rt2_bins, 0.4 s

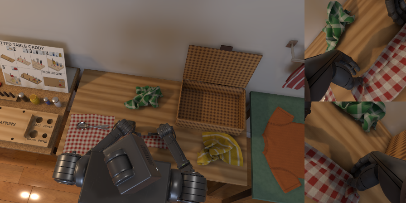R 424 -84 21, -26 -2 -97, 96 7 -26, 13, tips 13 26 104, 18 54 105, 3 51 105, -11 54 102, -24 56 93. L 410 89 31, -26 2 -97, -96 7 26, 14, tips 13 -26 104, 19 -53 106, 4 -52 105, -11 -53 102, -24 -55 92. Base. Camera -71 -96 1420, 45 6 -89, 15 -99 1

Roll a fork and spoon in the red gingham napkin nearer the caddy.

0 131 128 128 128 128 128 186 128 131 128 128 127 128 128 130 129 129 129 128 129 128 128 131 128 128 128 128 128 186 128 127 128 128 129 128 128 127 128 127 126 128 128 128 127 128 128 128
